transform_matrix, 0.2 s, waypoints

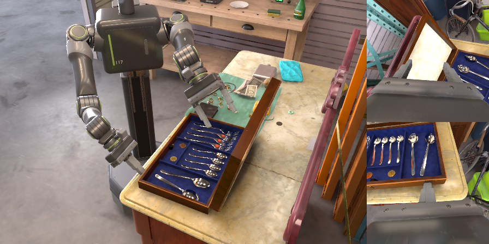R 767 -28 1031, 44 58 -68, 80 -60 0, 0. L 830 229 1280, 73 34 -60, -13 -78 -61, 82. Camera 1597 -12 1912, -76 13 -63, 18 98 -2
right matrix: 0.408 0.803 0.435 0.767 0.550 -0.597 0.584 -0.028 0.729 0.001 -0.685 1.031; gripper: 0.000
left matrix: 0.675 -0.132 0.726 0.830 -0.522 -0.780 0.344 0.229 0.521 -0.611 -0.596 1.280; gripper: 0.082

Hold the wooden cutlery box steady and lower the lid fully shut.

right matrix: 0.408 0.802 0.436 0.769 0.550 -0.597 0.584 -0.025 0.729 0.001 -0.685 1.031
left matrix: 0.641 -0.238 0.730 0.832 -0.637 -0.695 0.333 0.253 0.428 -0.678 -0.597 1.291
